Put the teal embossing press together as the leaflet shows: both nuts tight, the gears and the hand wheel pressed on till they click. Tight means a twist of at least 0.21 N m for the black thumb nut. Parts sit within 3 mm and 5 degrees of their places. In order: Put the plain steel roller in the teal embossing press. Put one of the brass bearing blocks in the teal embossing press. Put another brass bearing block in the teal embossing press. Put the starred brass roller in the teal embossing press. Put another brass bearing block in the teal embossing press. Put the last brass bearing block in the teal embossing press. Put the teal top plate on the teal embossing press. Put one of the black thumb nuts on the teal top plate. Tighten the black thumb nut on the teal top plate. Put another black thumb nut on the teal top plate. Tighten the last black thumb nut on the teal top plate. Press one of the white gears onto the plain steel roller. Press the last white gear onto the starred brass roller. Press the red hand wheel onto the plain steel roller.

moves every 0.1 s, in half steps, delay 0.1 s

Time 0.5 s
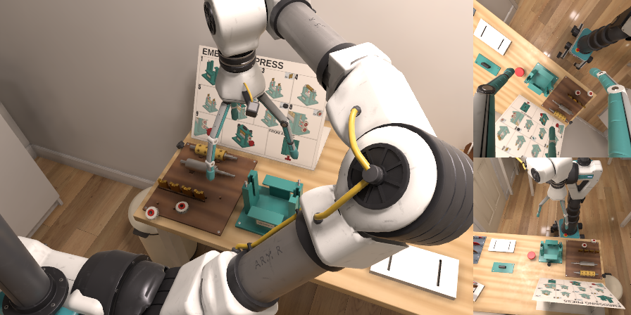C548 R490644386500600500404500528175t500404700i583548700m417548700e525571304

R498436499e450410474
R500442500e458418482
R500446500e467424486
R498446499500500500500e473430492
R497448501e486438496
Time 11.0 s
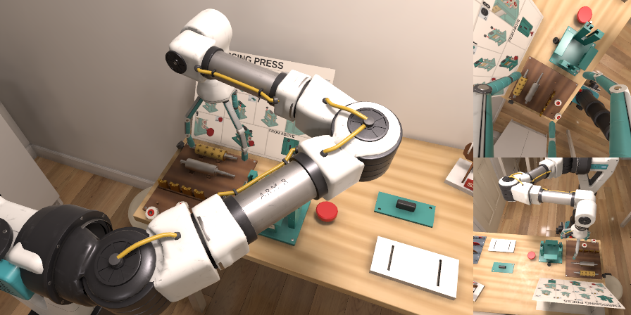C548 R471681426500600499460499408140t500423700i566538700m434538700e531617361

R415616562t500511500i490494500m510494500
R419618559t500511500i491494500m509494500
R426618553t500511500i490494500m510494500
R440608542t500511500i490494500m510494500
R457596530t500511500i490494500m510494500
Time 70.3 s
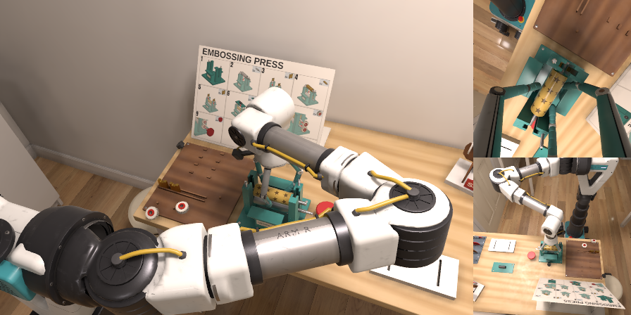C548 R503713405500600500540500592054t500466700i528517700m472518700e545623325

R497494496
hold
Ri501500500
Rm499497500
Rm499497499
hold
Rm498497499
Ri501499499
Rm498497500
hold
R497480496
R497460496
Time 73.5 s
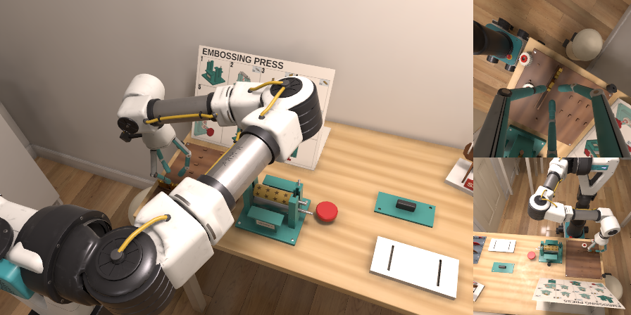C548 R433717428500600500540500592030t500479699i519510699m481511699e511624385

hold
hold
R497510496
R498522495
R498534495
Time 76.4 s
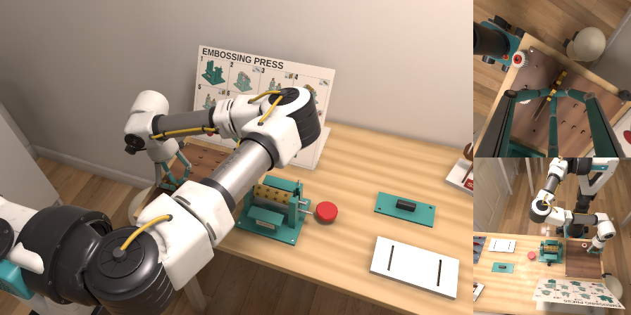C548 R433727428500600500540500592002t500491698i503506697m496506697e510629386

R512440494500482500500
R535416488500456500500
R568404479500428500500
R595404468498410499500
R616408462498402499500
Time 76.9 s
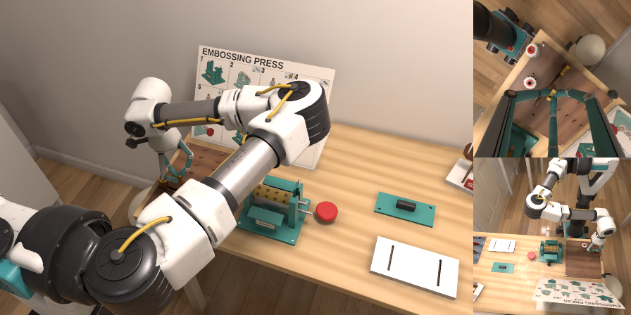C548 R440712426500600500513500599002t500491698i503506697m496506697e519619377

R624414459498398499500m530479481
R629420457498398499500e576458381
R629424457499398497500t500529487
R624432459499402497500m531479481
R614444461499410497500
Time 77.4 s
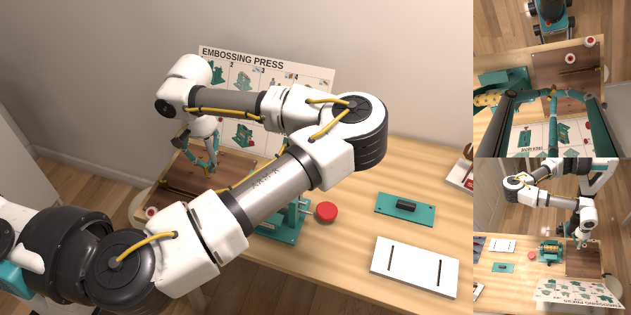C548 R468695417500600500442500581002t500491698i503506697m496506697e536611352

R600462468498424499500
R580484472498438499500m530479481
R555506482498454499500t500528487
R529526490499472497500m530479482e511514472
R511528496499486497500
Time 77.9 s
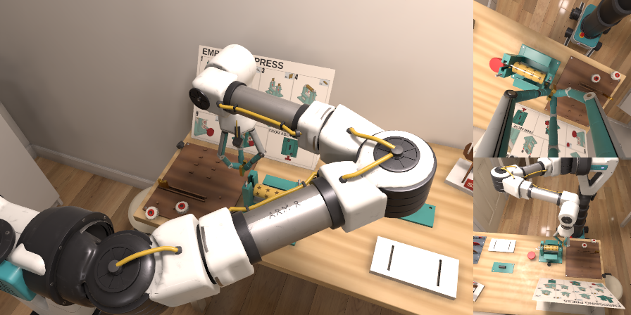C548 R487690410500600500410500543002t500491698i503506697m496506697e541614337

R499518497m530479481
R496506498
hold
Rt500529487m531479481
hold
hold
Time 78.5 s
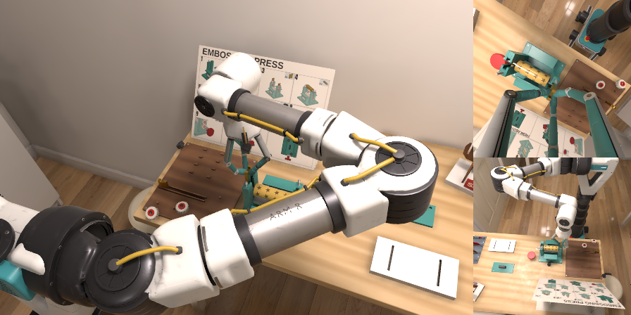C548 R488694410501600500408501540002t500491698i503506697m496506697e541614337

R497502501
R497506501t500528487m530479481
R497510501
R497510501m530479482
R498510499m531479481
R498510499t500529487
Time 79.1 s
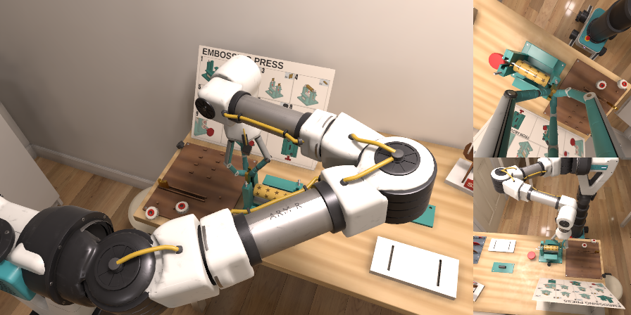C548 R488696410501600499408501540002t500491698i503506697m496506697e541615337

R496510498
R496512498i469478481
R496510498
R496510498i470478481
R496510500
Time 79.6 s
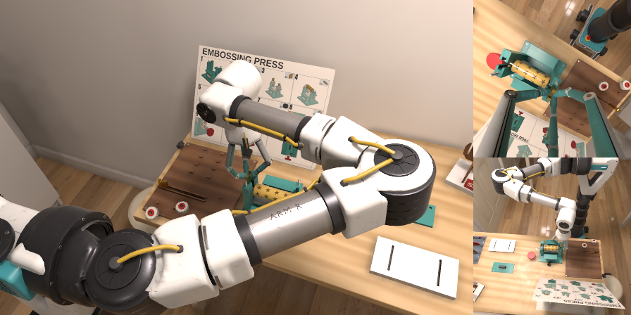C548 R488699410501600499408501540002t500491698i503506697m496506697e542617337

R496510500t500528487m530479481
Ri470479481
R496502498
Rt500529487i469478481m531479481
Rt500530486i469478480m532478480
hold
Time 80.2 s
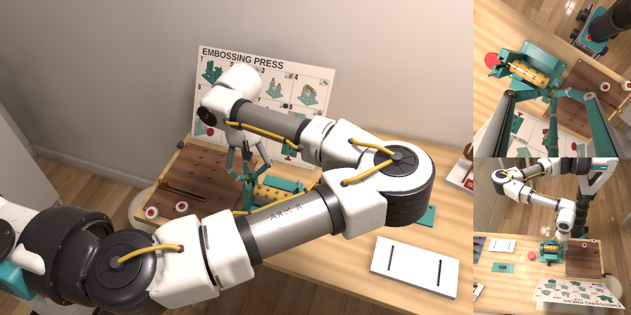C548 R488701410501600500408501540002t500491698i503506697m496506697e542617338

hold
Rt500515494i483488492m517489492
Rt500500501i500500501m500500501
Rt500499500i501500500m499500500
Rt500499500i501501500m499501500
Rt500499499i501501499m498501499
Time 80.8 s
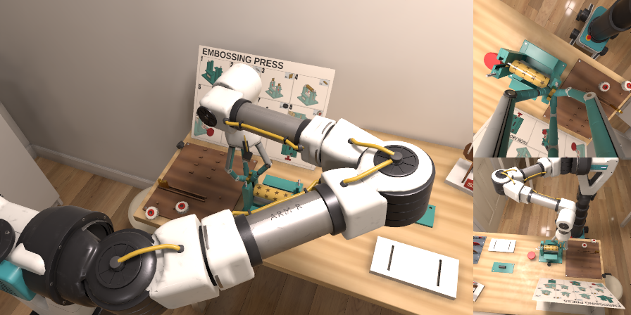C548 R488700410501600500408501540006t500488699i505507698m495507698e542617338

Rt500499499i502501499
Rt500493500i508503501m491503501
Ri509502502m489503502
Rt500495501i510502502m490503502
Ri509502502m492502502
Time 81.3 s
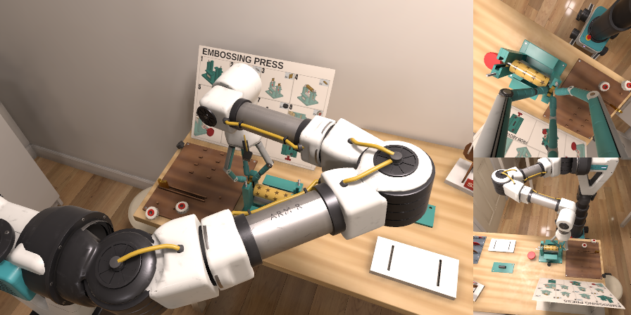C548 R488700410501600500408501540020t500481698i512509698m486509698e542617338

Ri508502502m496501502
Ri507502502m500500501
Ri507502503m502499500
hold
Ri507503502
Ri507503502
R496500498
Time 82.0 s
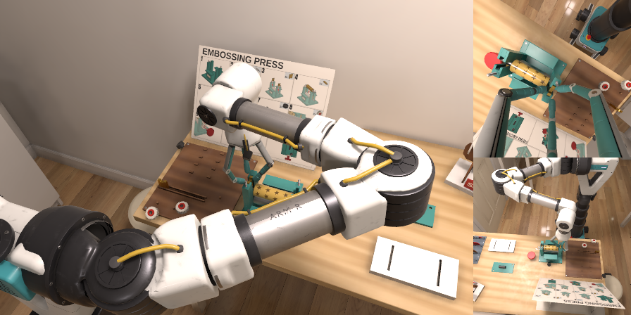C548 R488700410500600500408501540026t500481699i517509699m482510700e542617338

R496484498
R494466499500498500500t500498501i502502501m499501500
R486448502502488501500i497500499
R468448507502476501500i496499499
R436466518500454500500e480474548
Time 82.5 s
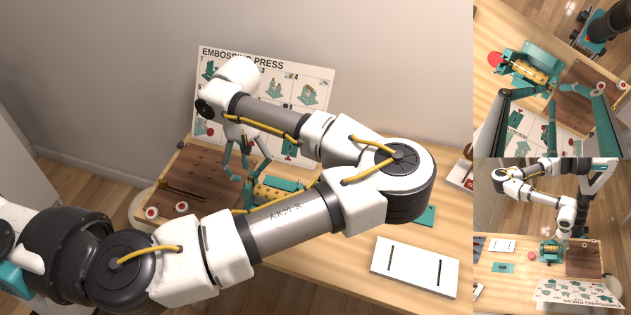C548 R486694411500600500406500535031t500479700i520512700m482511700e541615338

R402488529498436499500
R376510538498422499500
R361522540500416500500
R358534539500412500500
R358538539502410501500e428518614
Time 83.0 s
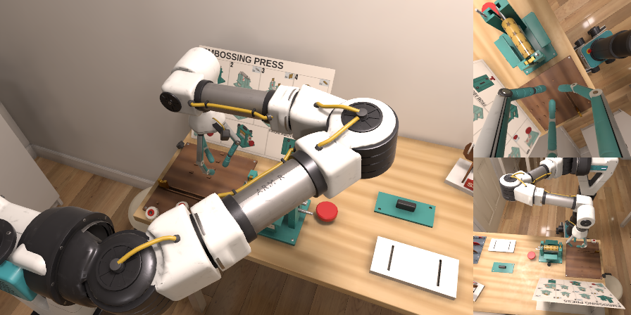C548 R461695419501600499402501480030t500479700i519511700m482511700e531613361

R359544540501410503500e420520608
R362548539501410503500
R367554537501414503500
R378558533502418501500
R399560527502426501500
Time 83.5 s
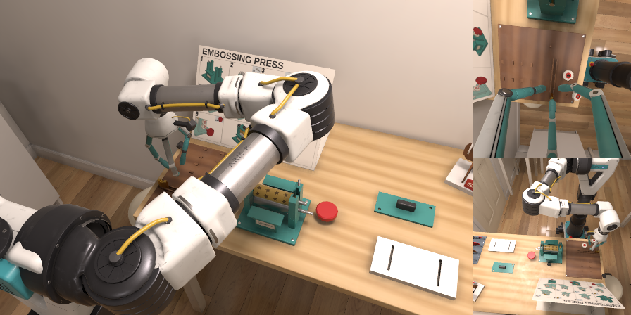C548 R433707428501600499435500424030t500479700i519511700m482511700e511619385

R423560519502438501500
R455554512502460501500
R479544503502478501500
R494528499
hold
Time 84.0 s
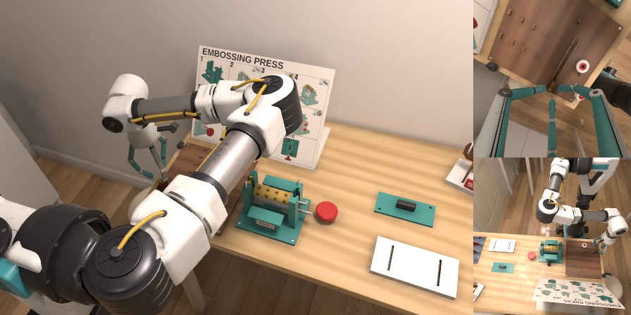C548 R423718430500600500461500408030t500479700i519511700m482511700e503626391

hold
hold
hold
R498510499
R498520499e496508503
R499532497e496514503
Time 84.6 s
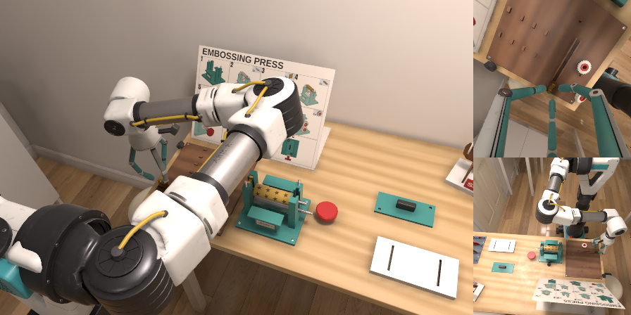C548 R423719430500600500461500408030t500479700i519511700m482511700e503627391

R498534499
R498532499
R496528498
R496516498
hold
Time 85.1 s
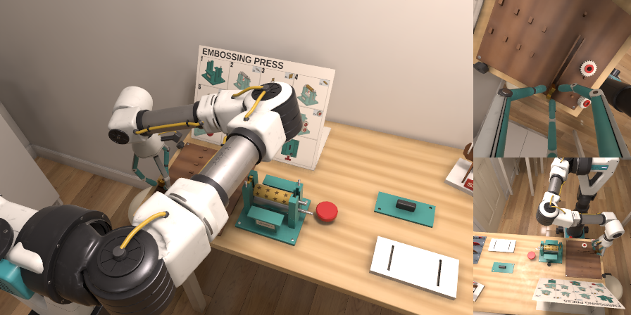C548 R423726430500600500460500408030t500479700i519511700m482511700e502631392

hold
R499500497
hold
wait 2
Rt500504500i497498500m503498500
Rt500510500i492495500m508495500
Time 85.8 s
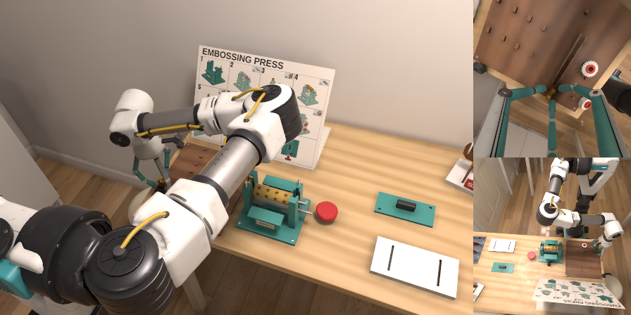C548 R423727430500600500460500408029t500480700i518511700m482511700e503631392

Rt500502499i497498499m502499499
Rt500513495i483490493m516490493
Rt500503500i497499500m502499500
Rt500498502i503502502m501499502
Rt500507498i493494498m506495498
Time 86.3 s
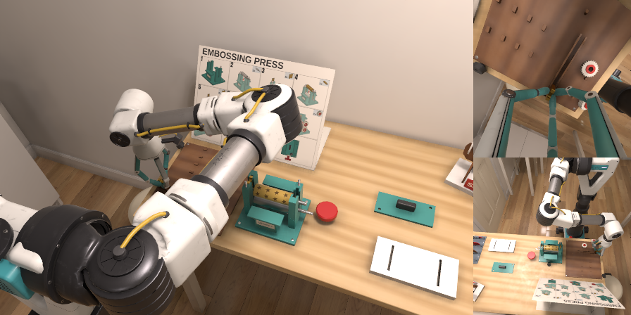C548 R423727430500600500460500408011t500487700i509507699m491506699e503631392

Rt500525488i470481483m530482483
Rt500542478i451471467m547472468
Ri459473472m541474472
Rt500538481i457472470m542473471
Ri457472469
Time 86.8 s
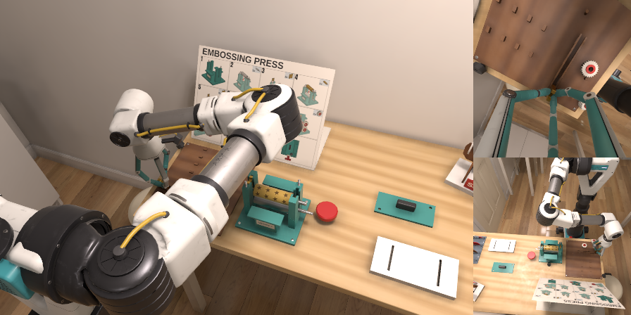C548 R423727430500600500460500408001t500491697i503505697m497505696e503631391

hold
hold
R496478498i457472470
R501458498500504500500
R517428492500516500500
R540408486500532500500i458472470
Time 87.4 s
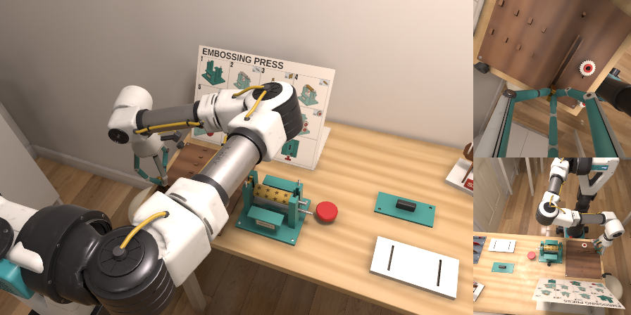C548 R424721430500600500458500409001t500491697i503505697m497505696e504628391

R569402475500544500500m541473471
R592406469500552500500e580440429
R609414461498556499500
R615422457498556499500
R618428456498556499500
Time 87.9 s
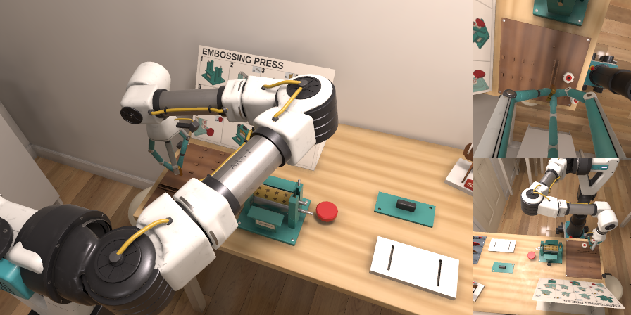C548 R444702423500600500428500431001t500491697i503505697m497505696e521616375

R620432457498556499500
R624434457498556499500e574474382
R625438455498556499500e567478377
R626442454499556497500e559484375
R626444454499556497500e549490377
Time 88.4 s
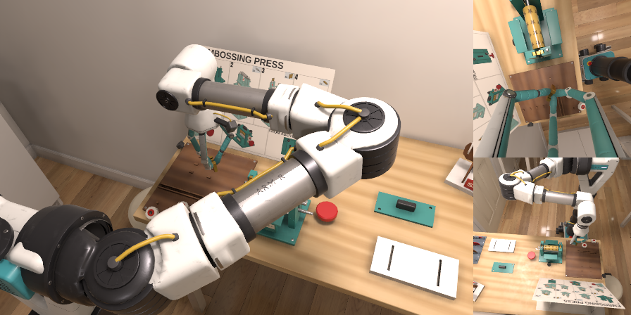C548 R471688414499600500406500467001t500491697i503505697m497505696e537611349

R628448454499556497500e544498375
R628454454498556499500e535504379
R631466453498556499500e529514383
R631478453498556499500e523522387
R620502457498552499500e517528399
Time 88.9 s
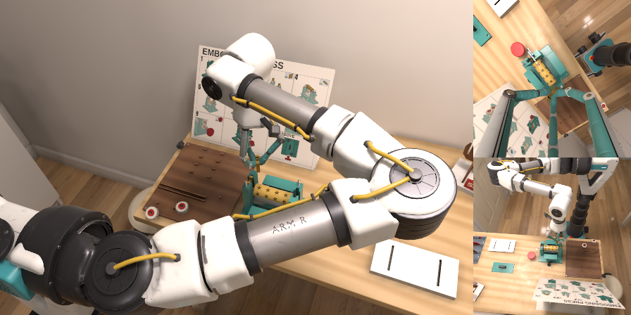C548 R500680404499600500400499509001t500491697i503505697m497505696e544612323

R605526461499548497500e511532417
R575550472499542497500
R546564482499536497500
R520562492501524498500
R505548498501512498500
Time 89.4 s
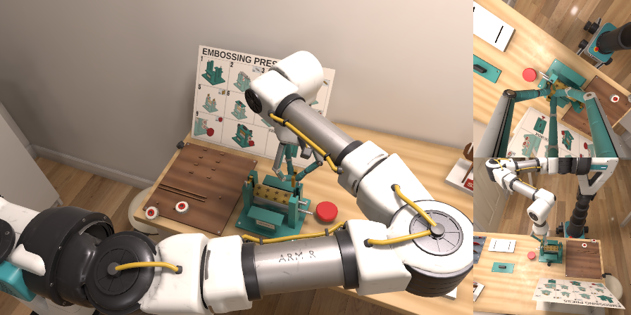C548 R516690398500600500408500538001t500491697i503505697m497505696e545618311

R499528497
hold
hold
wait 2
R496502500
R496506500
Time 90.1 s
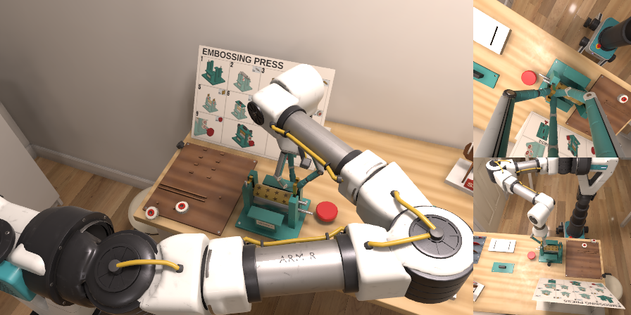C548 R516694398500600500408500540001t500491697i503505697m497505696e545620311

R496508500
R498508499
R498510499
R498510499
R496510498
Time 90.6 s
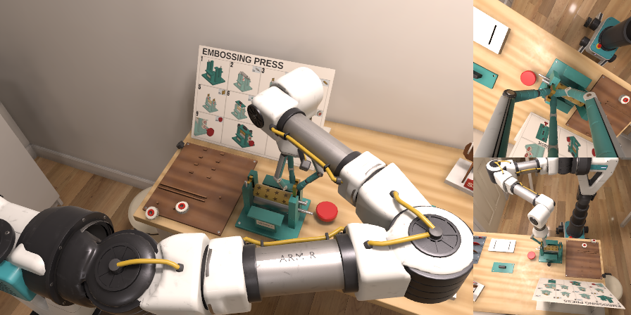C548 R516697398500600500408500540001t500491697i503505697m497505696e546620311

R496510498
R498496499i457472470
hold
hold
hold
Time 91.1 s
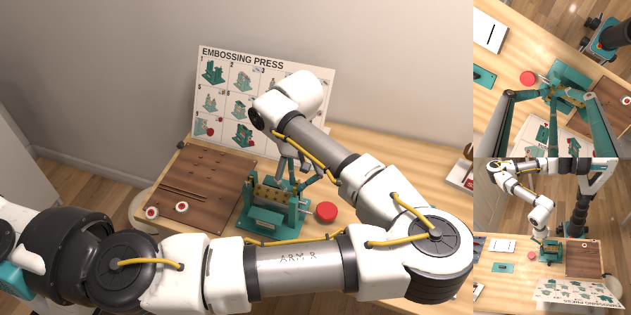C548 R516697398500600500408500540001t500491697i503505697m497505696e546621311

hold
hold
R496498500
R493500501
hold
R493500501i458473470
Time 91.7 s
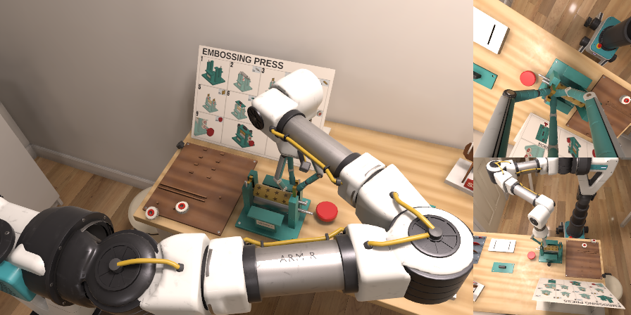C548 R516697398500600500408500540001t500491697i503505697m497505696e546621312

hold
hold
R498500499t500538481
Rm542473471
R501500498i457472470
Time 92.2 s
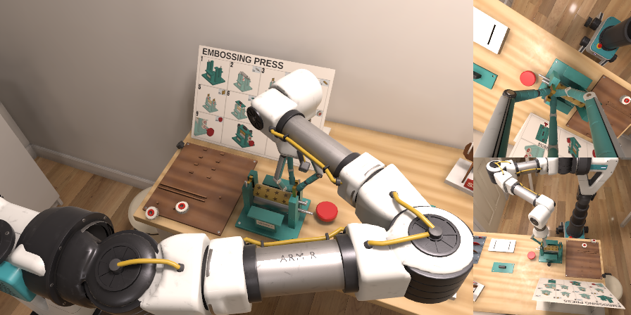C548 R516697398500600500408501540001t500491697i503505697m497505696e546621312

R503500499
Rm541473471
R501500498t500537481i458472470
hold
Ri458473471m541473472
